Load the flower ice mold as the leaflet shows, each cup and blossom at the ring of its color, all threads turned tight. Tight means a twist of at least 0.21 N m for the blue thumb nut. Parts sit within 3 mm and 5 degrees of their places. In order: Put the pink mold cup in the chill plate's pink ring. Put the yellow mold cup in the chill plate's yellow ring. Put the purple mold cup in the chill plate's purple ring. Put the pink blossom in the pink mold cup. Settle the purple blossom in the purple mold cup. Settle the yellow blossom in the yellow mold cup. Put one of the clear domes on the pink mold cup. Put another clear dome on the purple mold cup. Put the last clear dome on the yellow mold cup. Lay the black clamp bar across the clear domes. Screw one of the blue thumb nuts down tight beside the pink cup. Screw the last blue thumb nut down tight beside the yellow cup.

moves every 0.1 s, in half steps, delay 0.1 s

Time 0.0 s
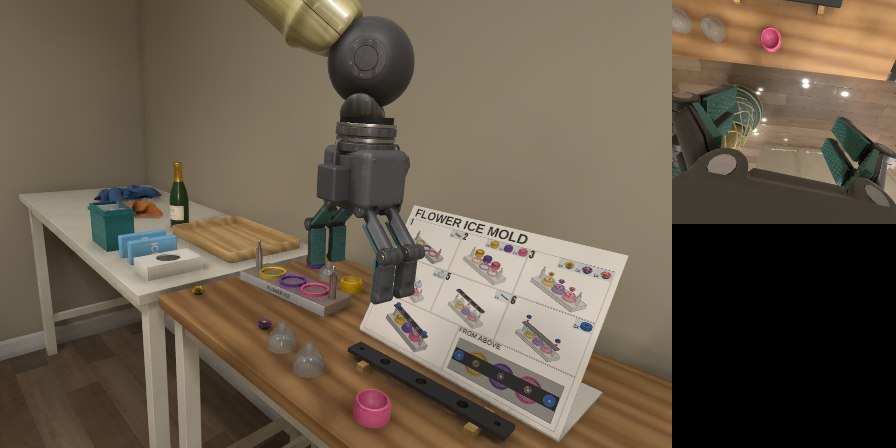C515 R506545366499600500557500418112e407420380

hold
R500496500
R500488500e500490500
R500478500e500476500
R499466502e502464501
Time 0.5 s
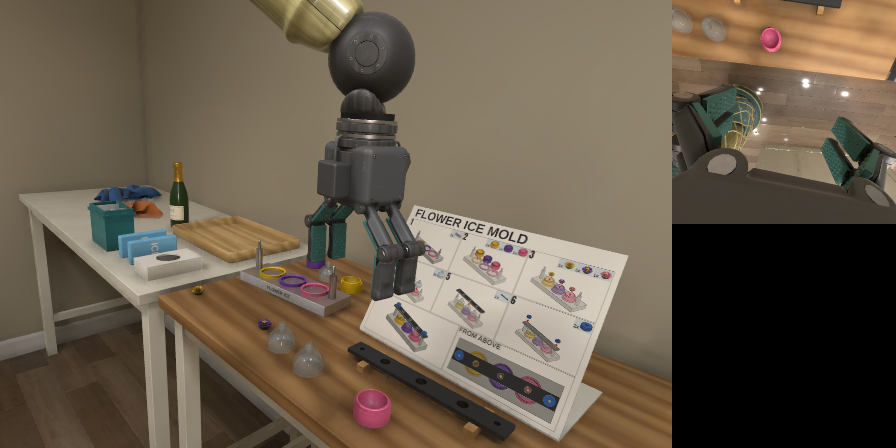C515 R506543366499600500557500418112e407419380

R499458502e500458500
R500450500e496456500
R498448499e494456499
R498450499e496456500
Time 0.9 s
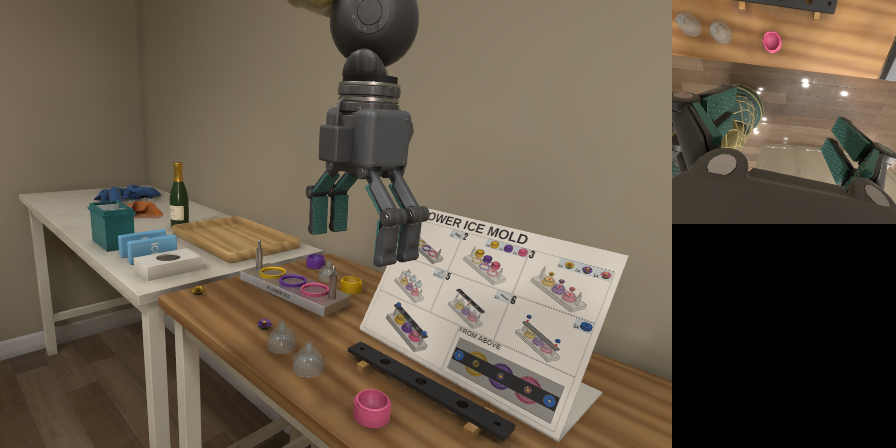C515 R506532366499600500557500418112e406408380

R499454502e500456500
R499458502e502456501
R500458500e503458499
R500456500e500458500
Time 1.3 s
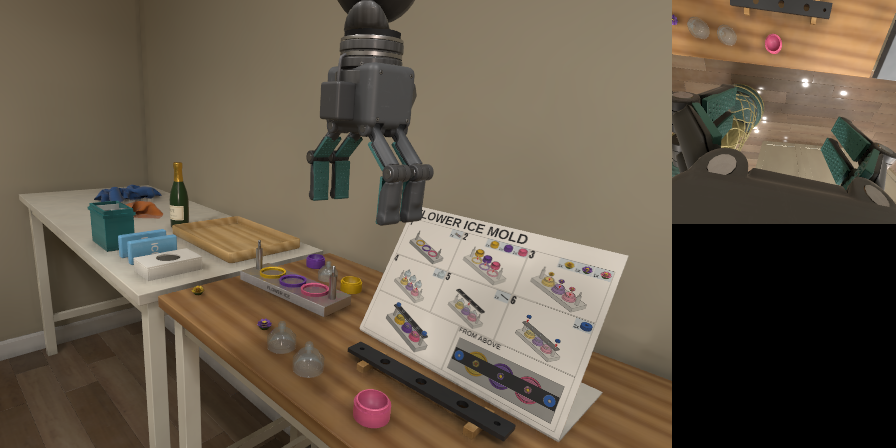C515 R506522366499600500557500418112e406399380

R500458500e500458500
R500460500e500460500
R500462500e500460500
R499460502e500460500
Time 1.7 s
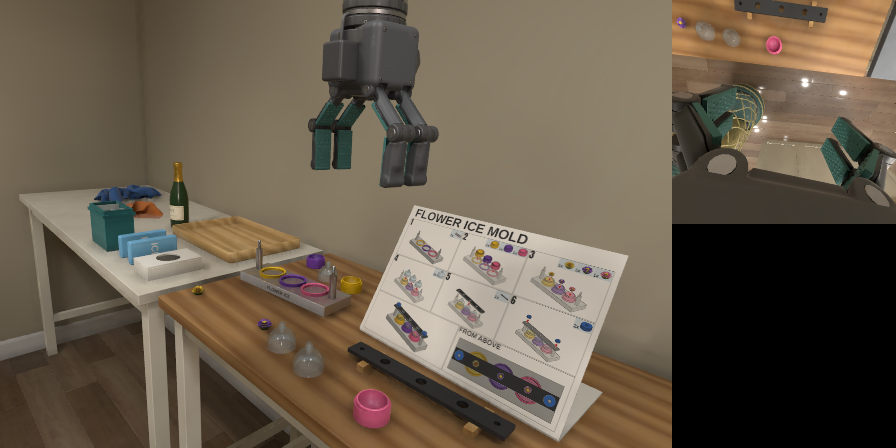C515 R506514366499600500557500418112e406392380

R497458501e500458500
R500458500e500456500
R500458500e502458501
R500458500e500458500
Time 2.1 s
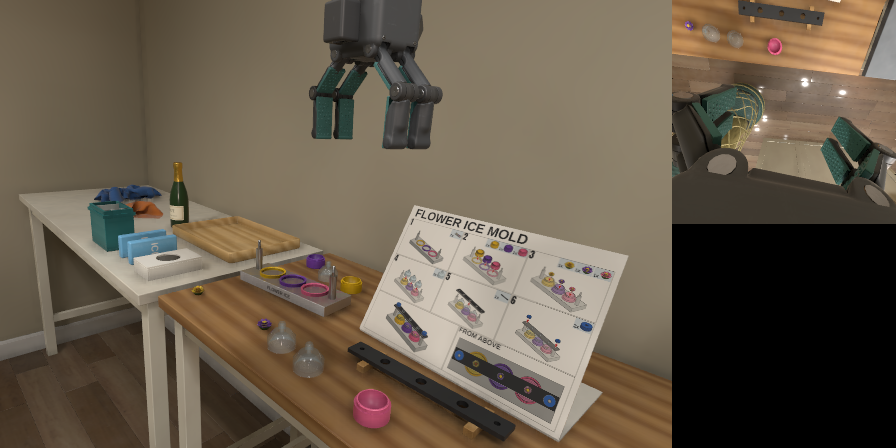C515 R506504366499600500557500418112e406381380

R500460500e500458500
R497458501e500458500
R499460502e502458501
R499468502e506460501
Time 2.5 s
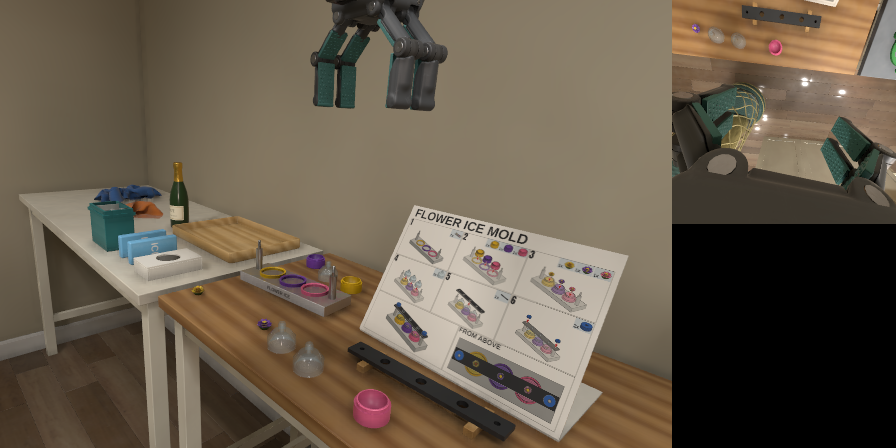C515 R506497366499600500557500418112e406374380

R500480500e506472501
Re503486499
hold
hold
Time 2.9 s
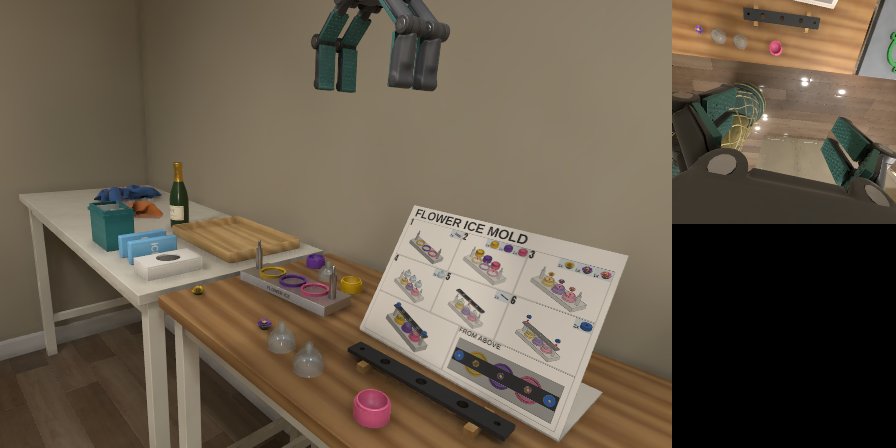C515 R506493366499600500557500418112e408368380

hold
hold
hold
Re501494484
Re503488469
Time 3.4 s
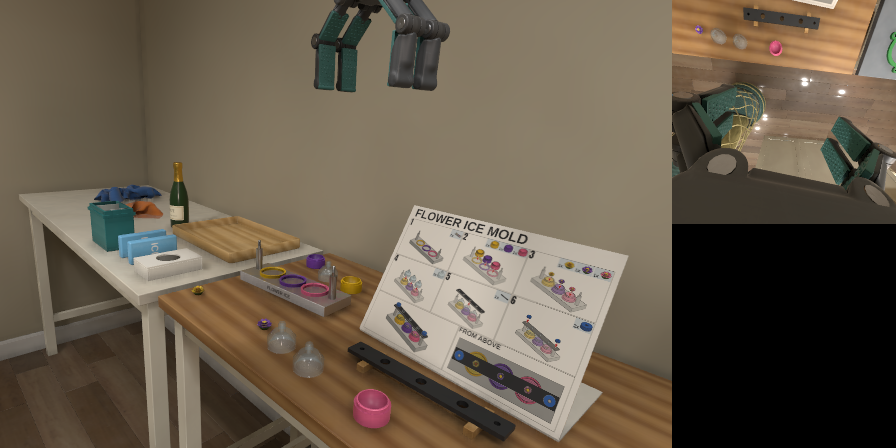C515 R506493366499600500557500418112e407368380

hold
hold
hold
hold
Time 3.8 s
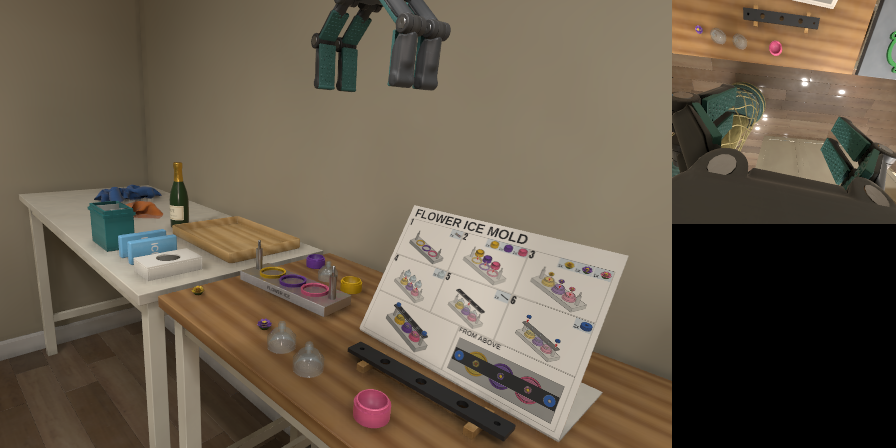C515 R506493366499600500557500418112e408367376

B501500503
B504500513
B508500527
R502500508 B513500542
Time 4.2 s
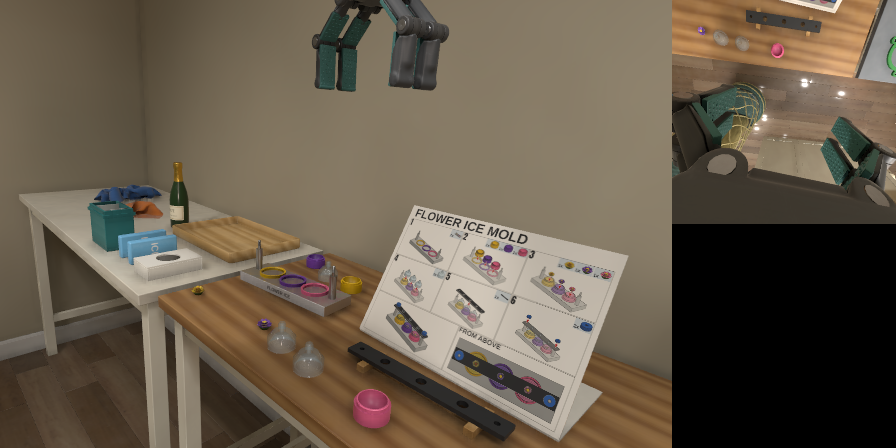C515 R507493373499600500560501420112e409367379

B517501555
R500500507 B520501565
B521501569
R497498501 B522502572
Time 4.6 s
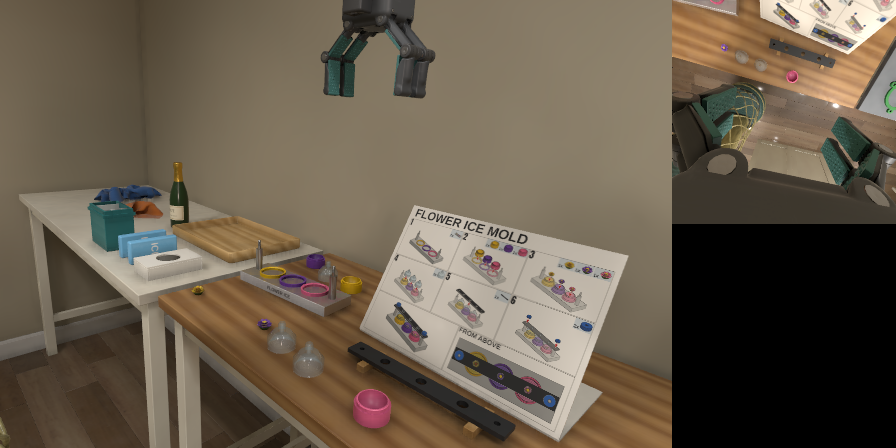C515 R509493410499600500574500432112e411367398

B522502572
B521501566
B518501557
B515501548
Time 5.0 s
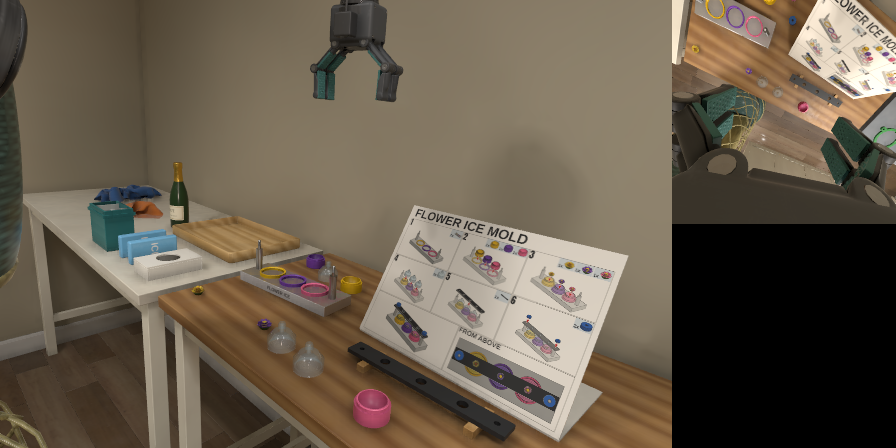C515 R504493446499600499584500446112e410367414

B511501534
R499498494 B506500518
R501498494
R503498492
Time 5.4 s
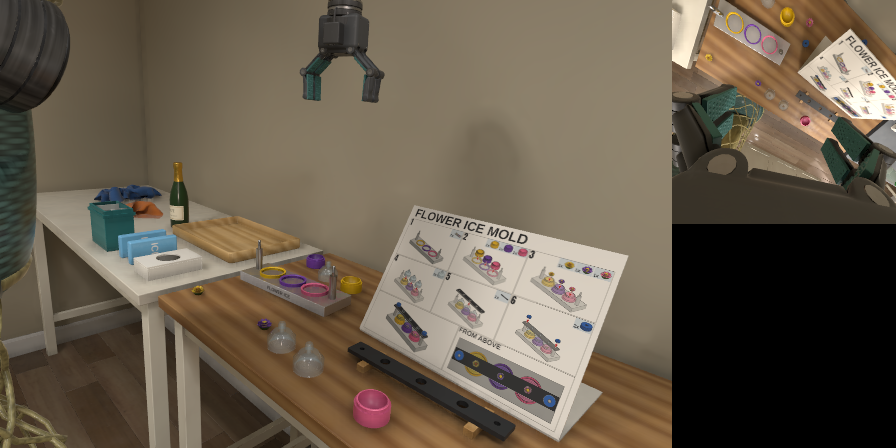C515 R499493462499600499589500454112e408367425

hold
hold
hold
hold
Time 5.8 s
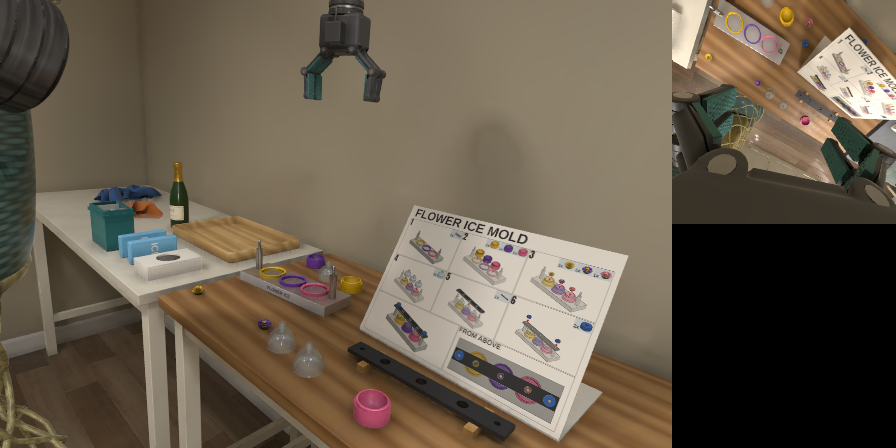C515 R499493462499600500589500454112e408367425

hold
hold
hold
hold
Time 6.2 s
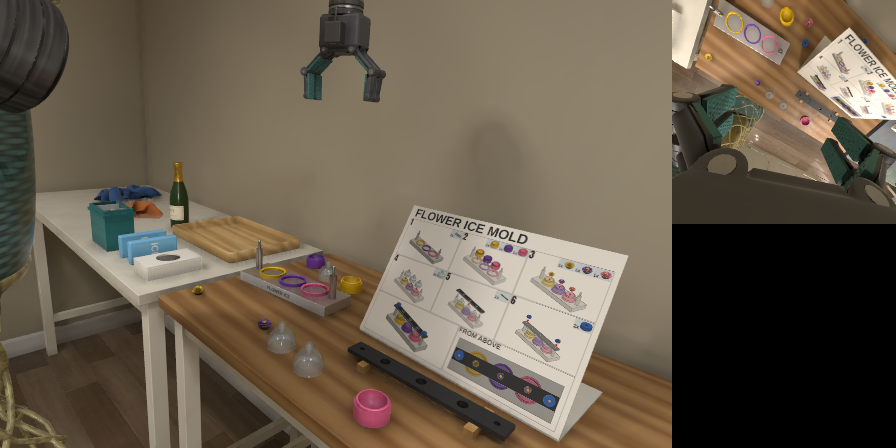C515 R499493461499600500589500454112e408367425

R501512494500500500464
R503526483
R506542471
R510556461
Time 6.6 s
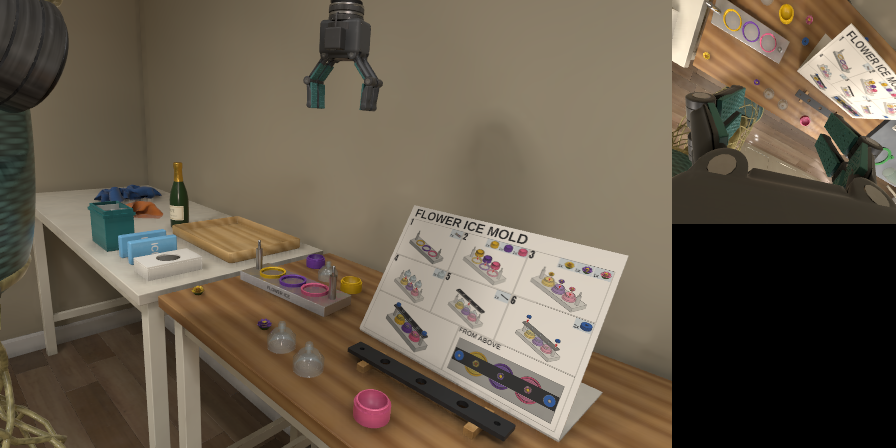C515 R500498458499600500589501454080e412367424

R512570454
R514580447e563508504
R516586444
R515588441
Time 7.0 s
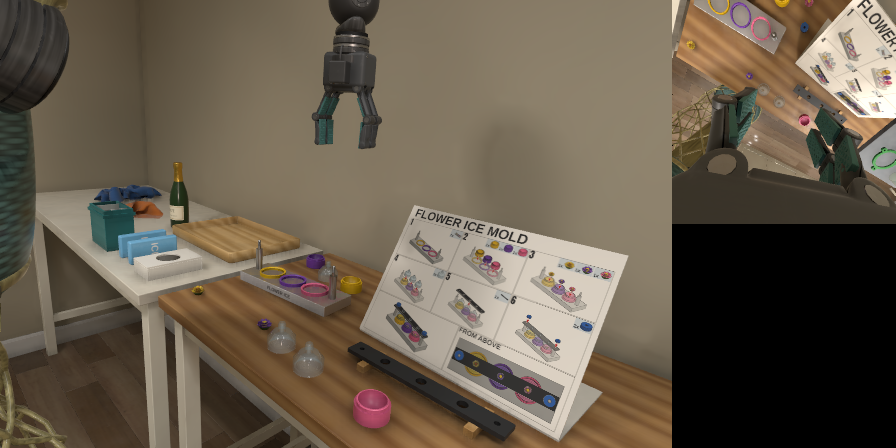C515 R503515447499600500589501454076e426368424

R515590441
R515588441
R515588441
R514588443e599534489
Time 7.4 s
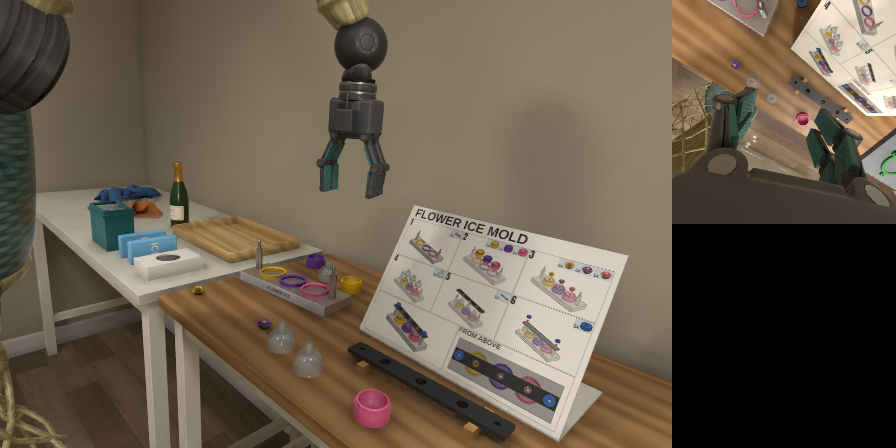C515 R506535435499600500589501454076e448373422

R514588443499500497500e600538487
R514586443e605542478
R513586442e608548471
R515588441
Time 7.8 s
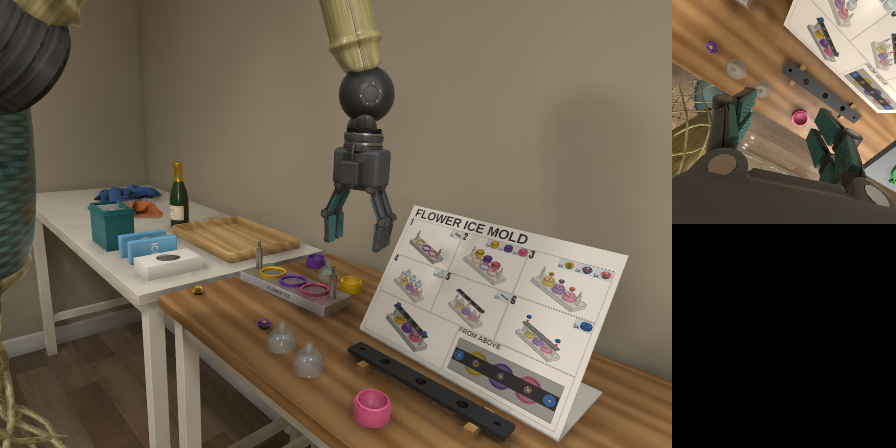C515 R509551424499600500589500454076e465379419

R515588441
R515588441
R514586443
R514586443
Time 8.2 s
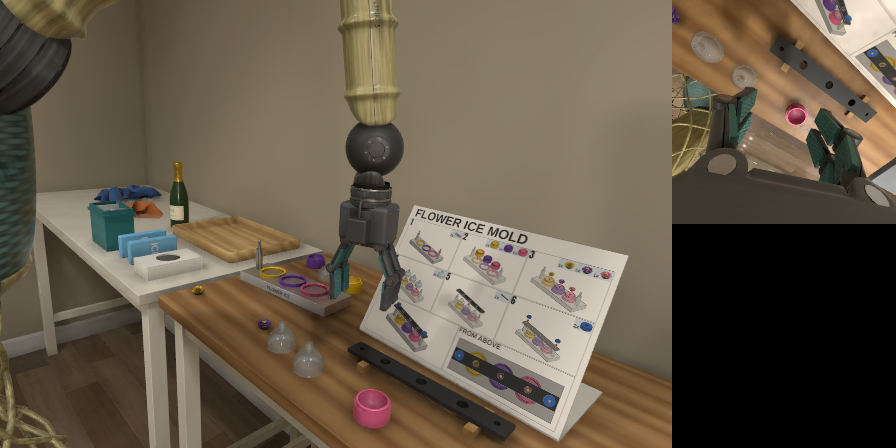C515 R513573410499600500589500454076e494397407

R512580446
R509572451
R509562459
R508552465
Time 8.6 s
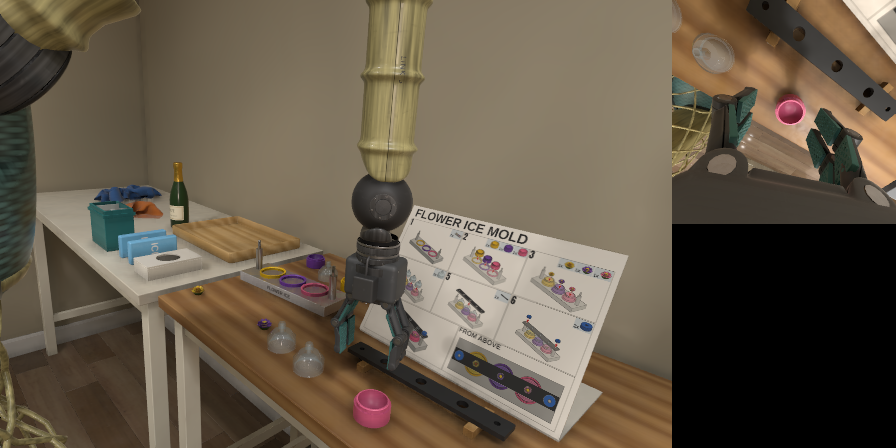C515 R516589399499600500589501454076e510411397

R505542473
R504534479
R502522489
R499514497
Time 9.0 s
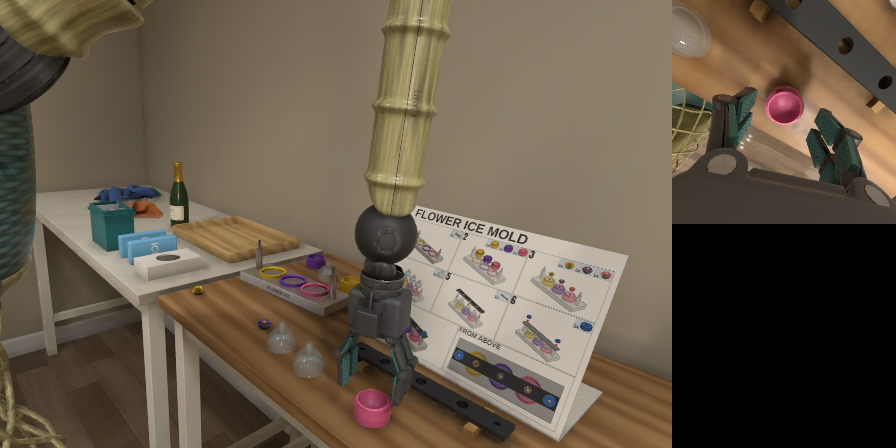C515 R517597395500600500589500454076e516419392

hold
hold
hold
hold
R501512503
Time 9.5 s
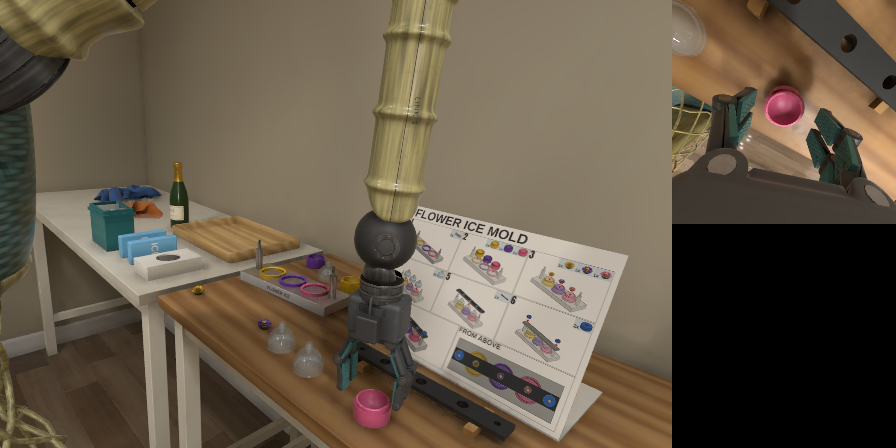C515 R517598395500600500589500454076e517420392

R501526506
R501530506
R501528503
R499520502
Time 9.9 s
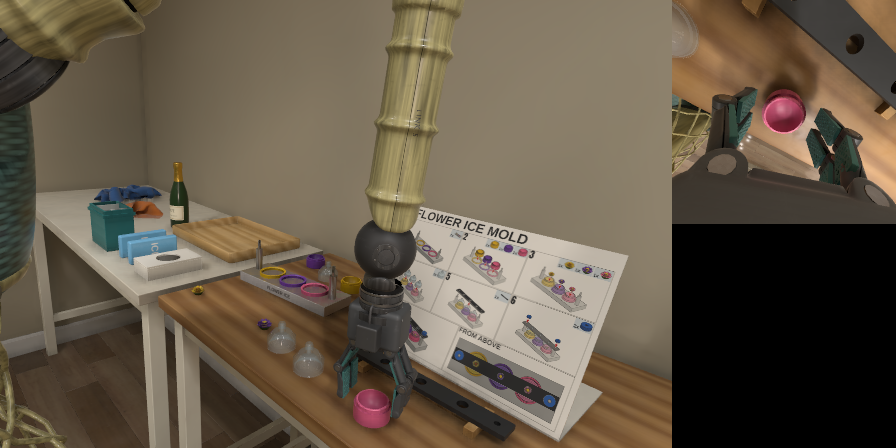C515 R517603396500600500589500454076e520426393

R497510501
R497502501
hold
R500500500
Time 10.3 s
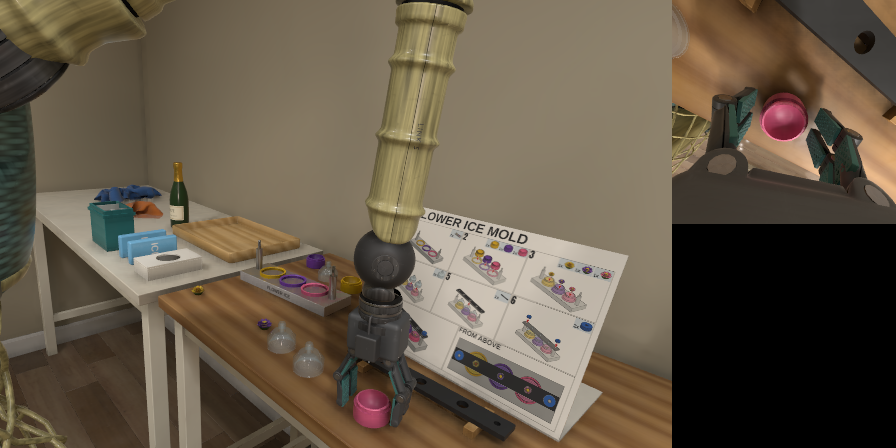C515 R517605396500600500589500454076e521427393

hold
R499500502500502500474
R497498501
hold
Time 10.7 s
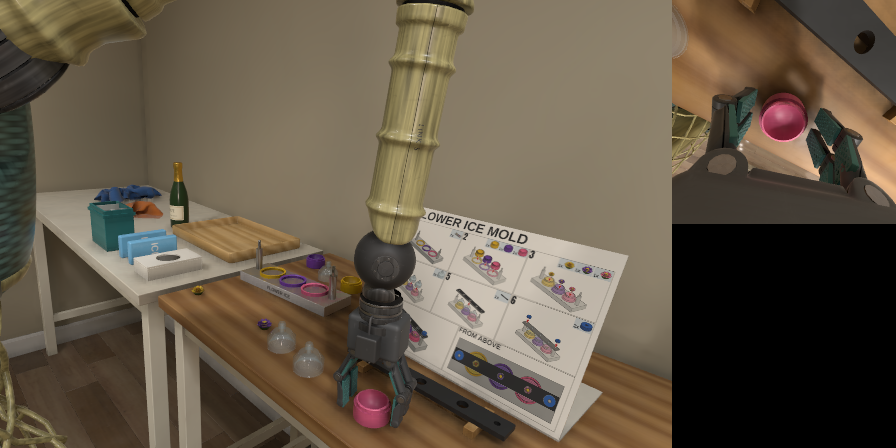C515 R517606396500600500589500454074e521428393

hold
R500498500
R500486500500500500492
R499470502500498500500
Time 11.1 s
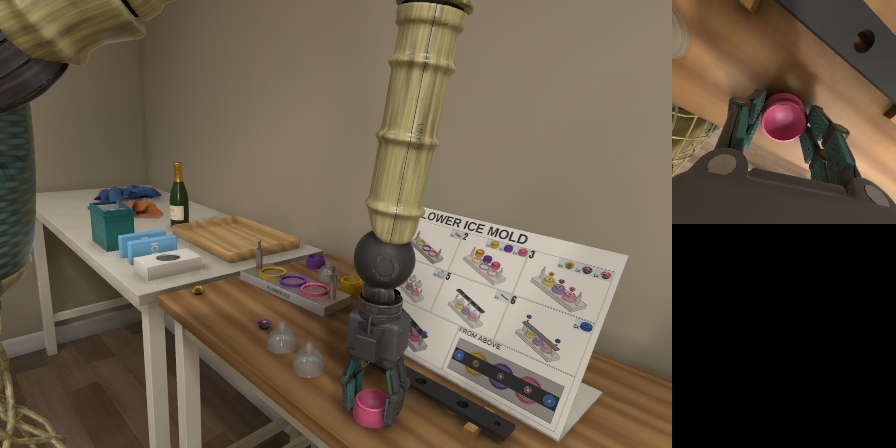C515 R517605395500600500588500453056e520426393

R494456510500494500500
R489450521498490499500
R482450543498484499500
R474454564500478500500
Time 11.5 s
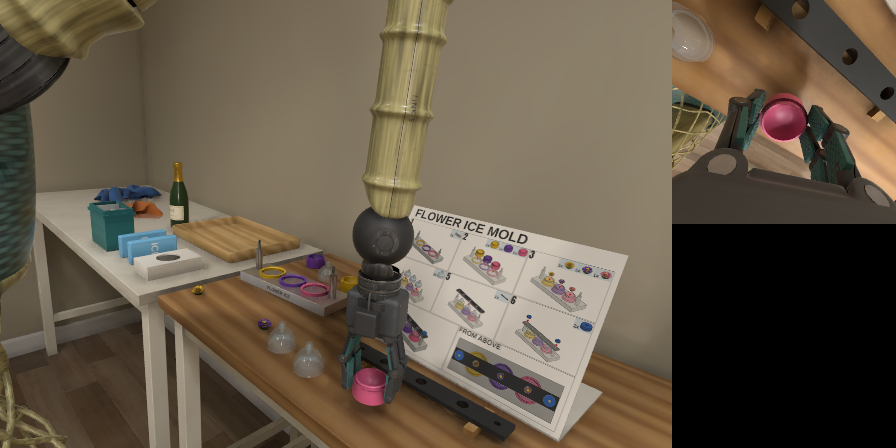C515 R515595400500600500592500460056e513417399

R468458579500474500500
R464462588500470500500
R461466593500466500500
R460470595500466500500
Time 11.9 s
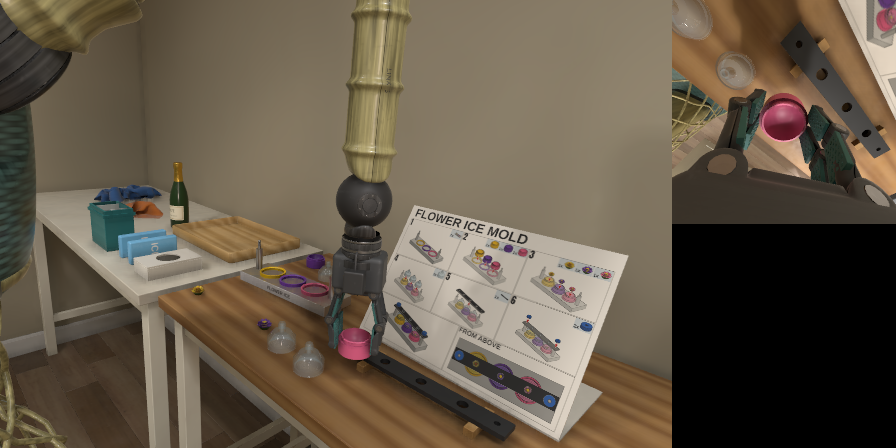C515 R508587418501600499598499481056e501409416

R460474595502464501500
R460476591502464501500
R461476589502464501500
R459474588500464500500
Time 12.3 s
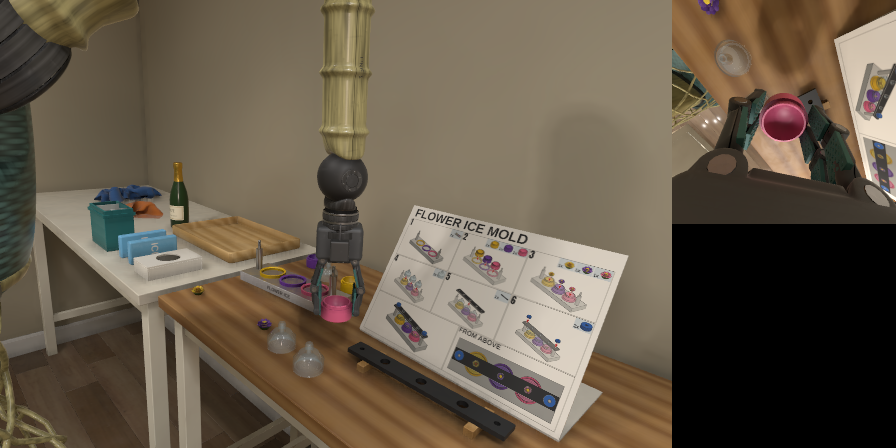C515 R500581438500600500600500508056e488404431

R458474587500464500500
R458474587500464500500e433482550
R458474587502464501500e436484545
R459478588502464501500e440488540
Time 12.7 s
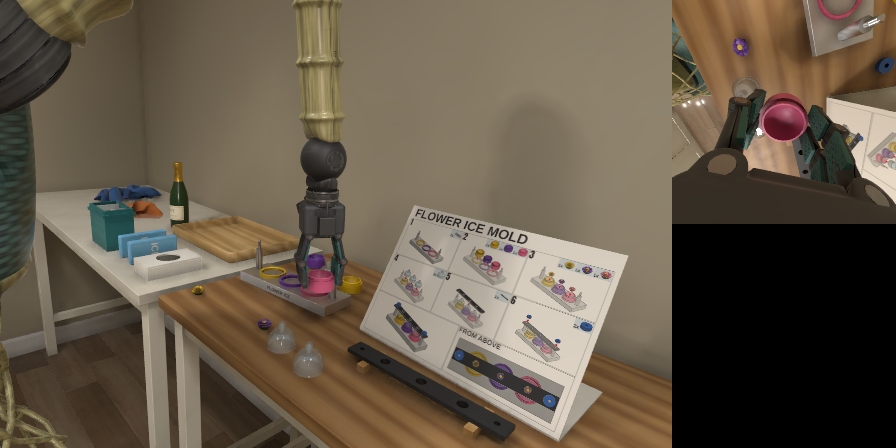C515 R492577454501600499595499531056e476401441

R464486593500464500500
R470496597500466500500
R478508599502466501500
R488518599502468501500
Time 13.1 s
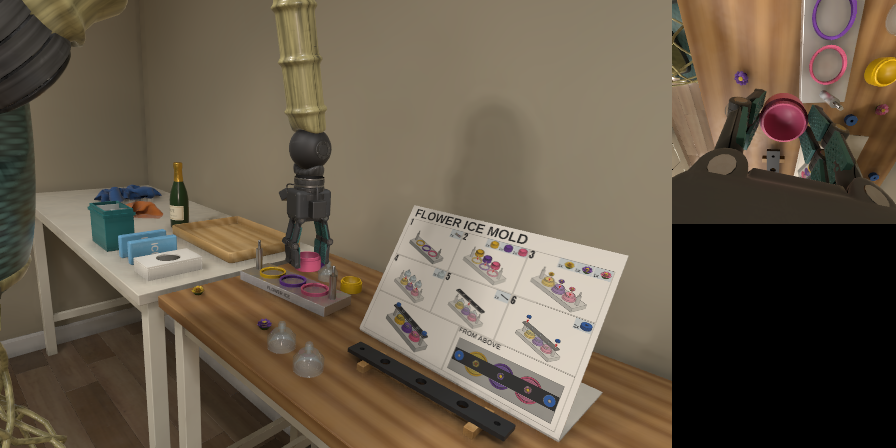C515 R485575477501600499581500558056e462402453

R501528590502472501500
R510534579500476500500
R517538560500480500500
R520538543503484499500
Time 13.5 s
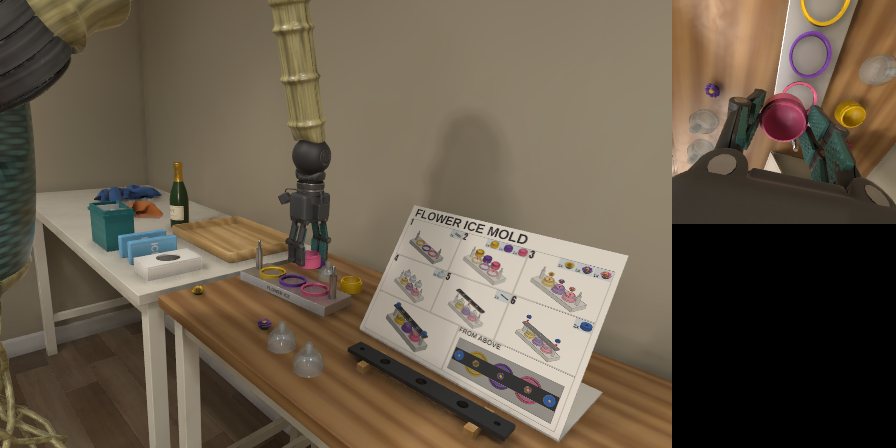C515 R486582494500600499569501572056e462411462

R519536526503488499500
R517530515501492498500
R508522505
R501514503
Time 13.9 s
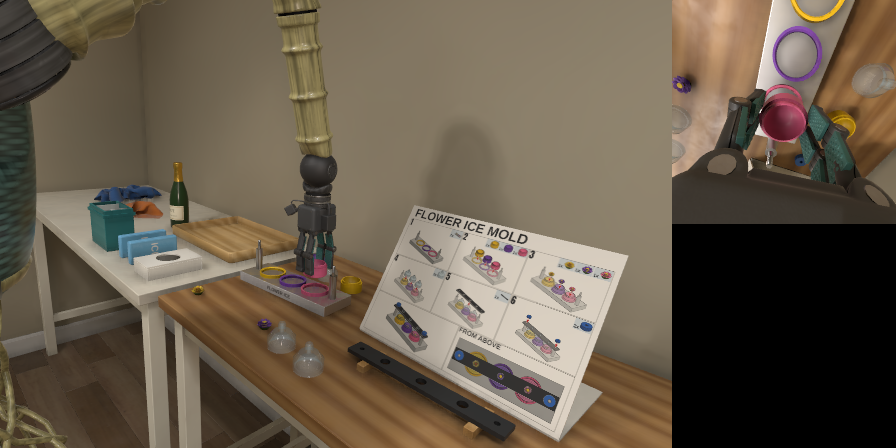C515 R490589498501600500564500577056e465418465

hold
hold
hold
hold
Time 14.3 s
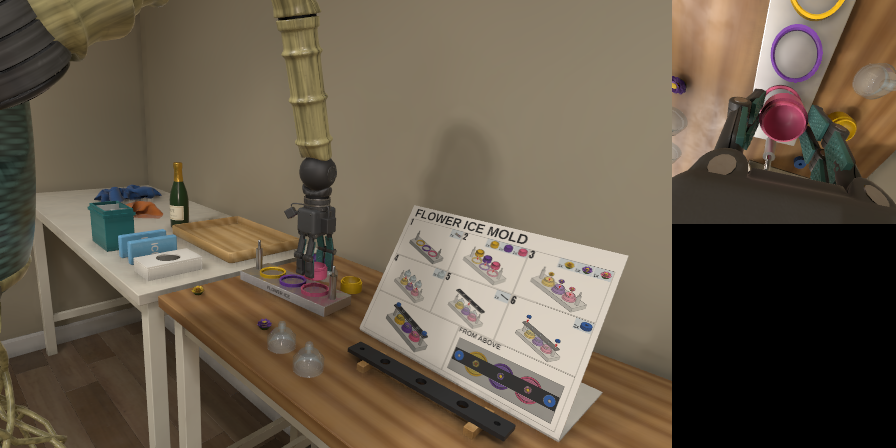C515 R489590498501600500564500576056e465419465

R500510496
R502520489
R501526491502500501500
R500526496
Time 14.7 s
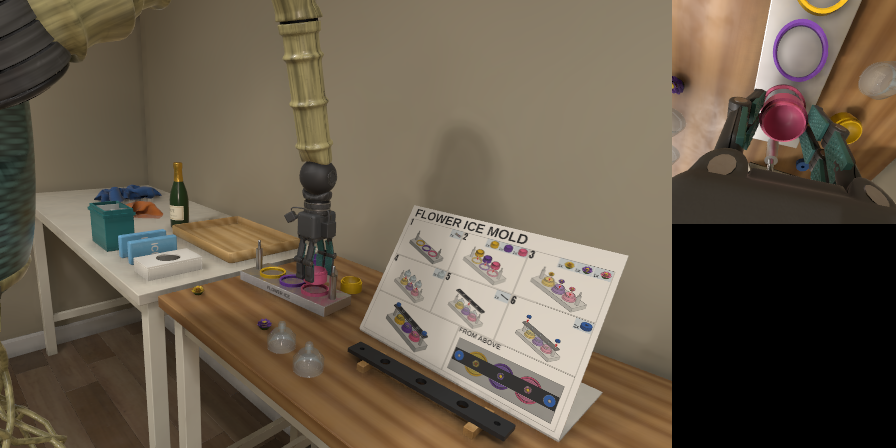C515 R490593497500600500564500576056e468422465

R499524497
R498520499
R499514502
R500512500
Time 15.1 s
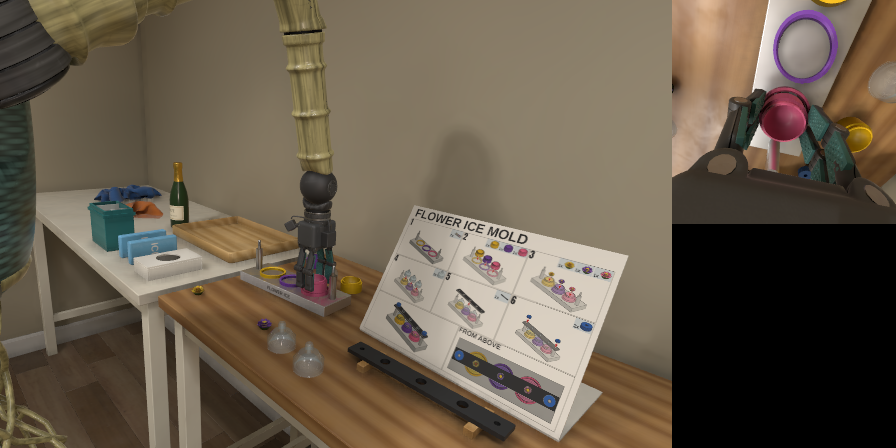C515 R490598497500600500564500576056e469425467

R500510500
hold
R500504500
hold
hold
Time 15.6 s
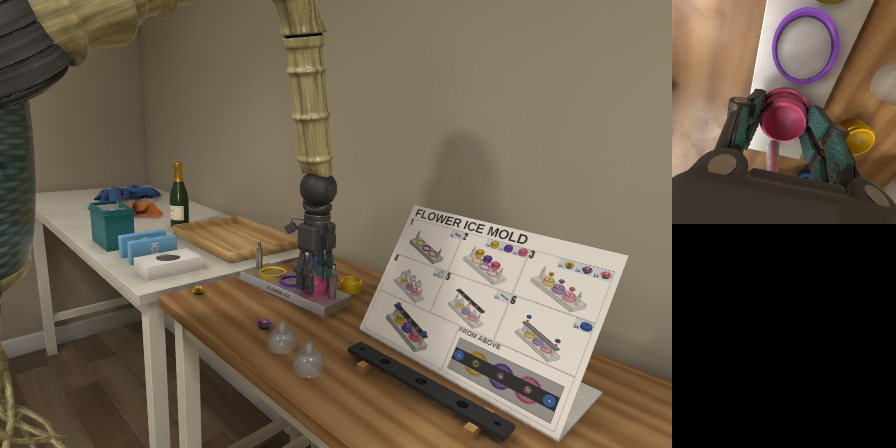C515 R490599497500600500564500576056e470426467

R500500500
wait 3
R500500500500500500520
hold
hold
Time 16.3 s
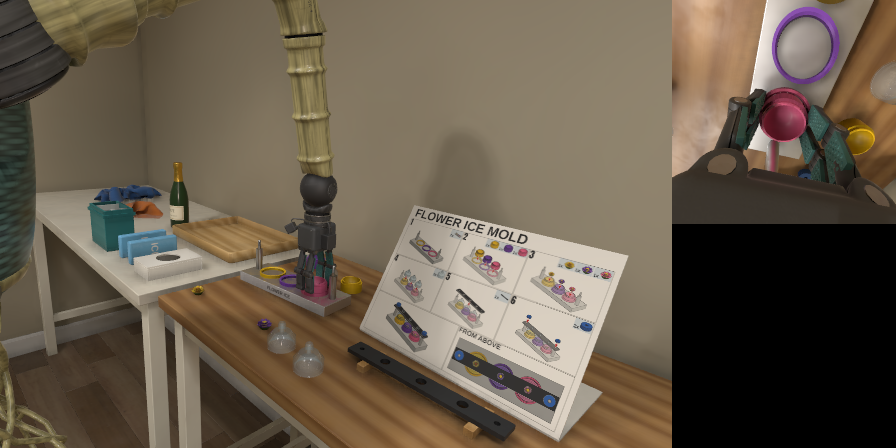C515 R490599497500600500564500576068e470426467

hold
R498494499
R498482499
R502472504
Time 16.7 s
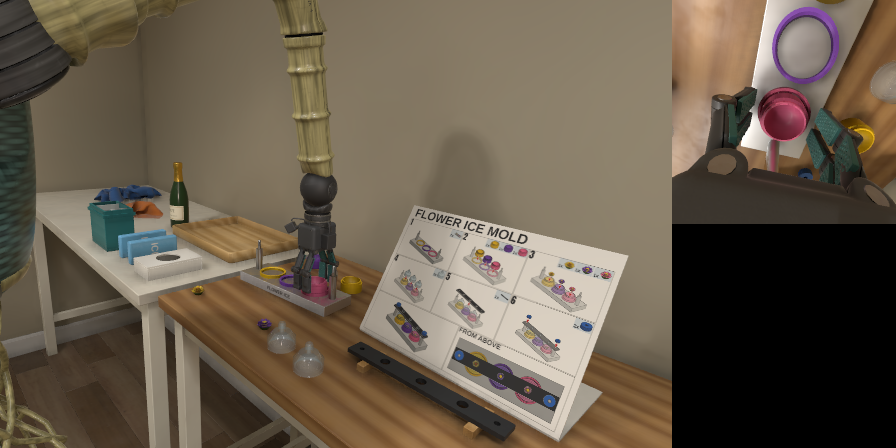C515 R490597497500600500564500576077e469425466

R508466510
R520466522
R537474539
R552482553
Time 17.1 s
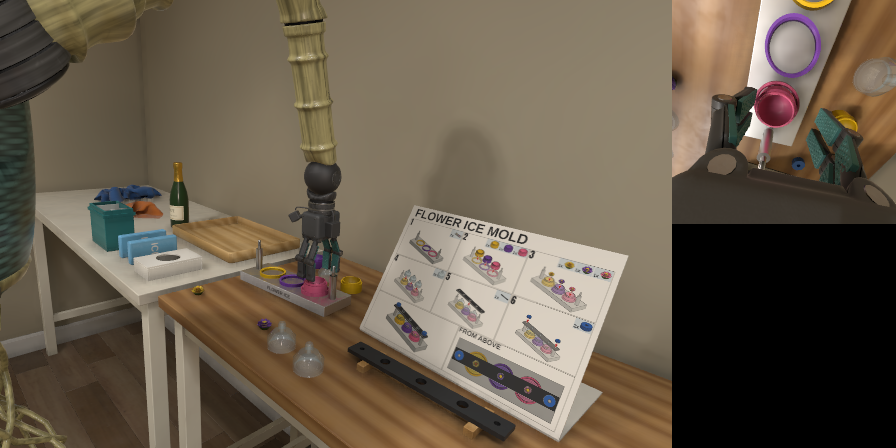C515 R494591501500600500564499576077e469421464

R559496560
R562508560
R554520550500500500500
R547524538
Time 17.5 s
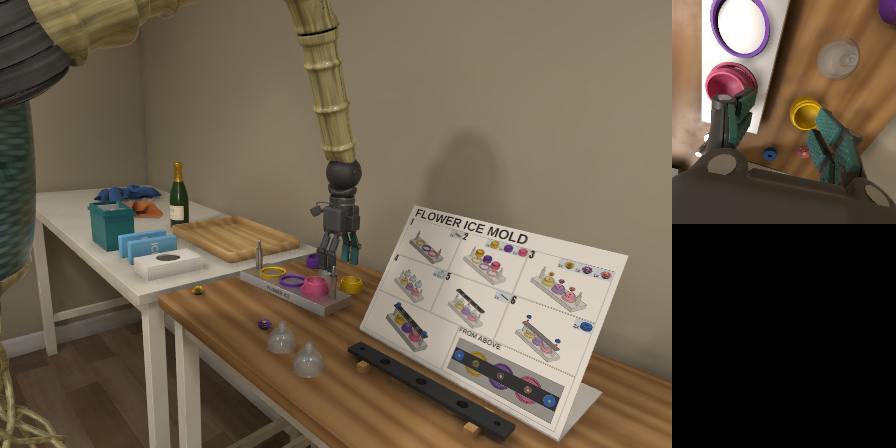C515 R507592514500600500564500576077e474429466

R535524527e513540513
R524520518
R513514510
R503510502
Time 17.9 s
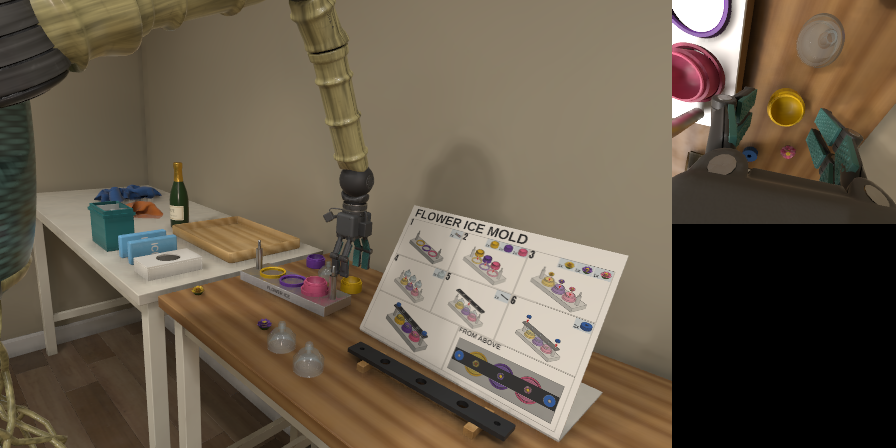C515 R513597518500600500564500576077e476436468

R500504500
hold
hold
R500510500
R502520501
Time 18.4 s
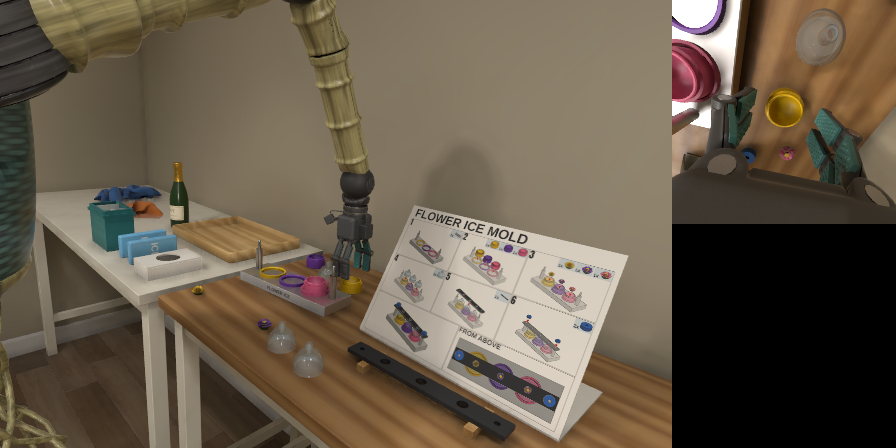C515 R513597518500600500564500576077e477437468

R502528501
R500528500
R499524502
R499518502
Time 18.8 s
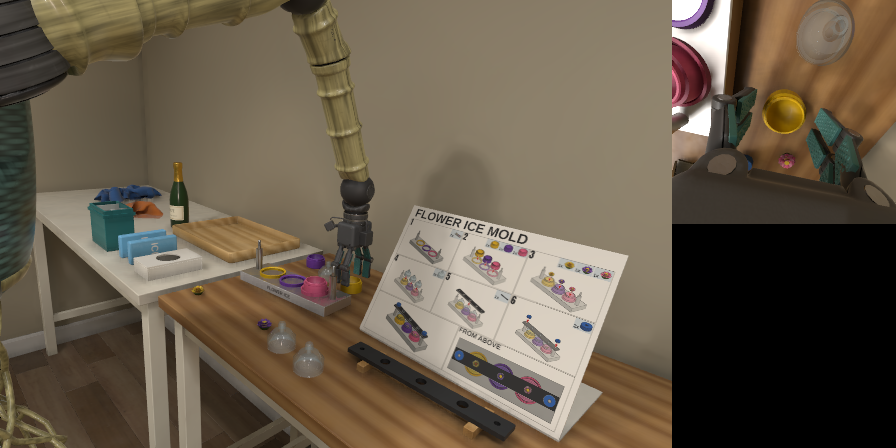C515 R513603518500600500564500576077e478442469

R498514499
R498508499
hold
hold
